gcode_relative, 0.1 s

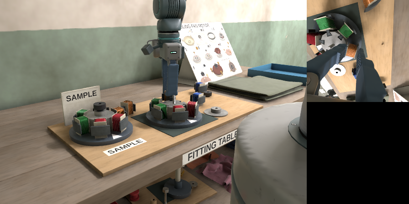R 574 -182 77, 1 0 -100, 88 -48 1, 30. Camera -17 343 292, 75 -59 -31, -62 -78 -1

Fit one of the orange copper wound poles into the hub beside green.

G91 G1 X-0.2 Y0.3 Z-2.9 A0.0 B0.0 C0.0 S20.4
